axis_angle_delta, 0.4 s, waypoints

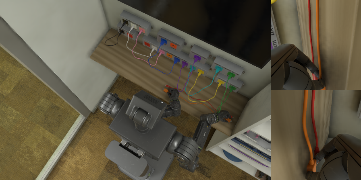R 457 -379 870, 3 -76 -65, 100 3 1, 7, tips 12 27 104, 13 54 106, 6 38 52, -9 35 47, -18 35 42. L 429 41 870, 16 75 -65, -98 21 0, 0, tips 13 -31 103, 14 -47 104, 6 -37 59, -8 -34 52, -18 -33 47. Base. Camera -109 -155 2504, 25 24 -94, 53 -85 -7

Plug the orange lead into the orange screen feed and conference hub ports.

right position: -0.1 -0.1 -0.2; rotation: 0.23 0.95 -0.21 0.4; gripper: 0.0; thumb: 0.2 2.0 -0.7; index: 0.3 -2.3 -0.9; middle: 0.0 0.0 0.0; ring: 0.0 0.0 0.0; little: 0.0 0.0 0.0
left position: -0.1 0.5 1.2; rotation: 0.00 1.00 -0.05 0.2; gripper: 0.8; thumb: -0.1 0.5 0.2; index: -0.1 -0.8 0.2; middle: 0.0 0.0 0.3; ring: 0.0 -0.1 0.3; little: 0.1 0.1 0.1
base: 0.0 0.0 0.0
